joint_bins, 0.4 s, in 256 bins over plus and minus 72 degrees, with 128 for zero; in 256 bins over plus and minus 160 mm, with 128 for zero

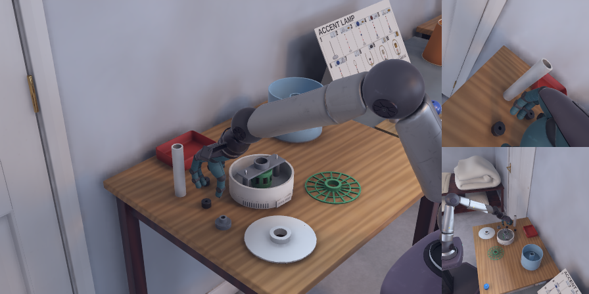R joints -53 33 -40 96 17 23 11, 594 196 57, 0 0 -100, 100 0 0, 46, tips 15 17 124, 24 77 125, 6 78 125, -10 41 66, -22 40 59. Torso joints 488. Base. Camera -273 967 867, 63 -59 -52, -69 -72 -2

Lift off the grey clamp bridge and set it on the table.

131 109 121 137 126 133 114 125 128 128 128 128 128 128 128 128 128 128 128 128 129 127 129 128 128 128 128
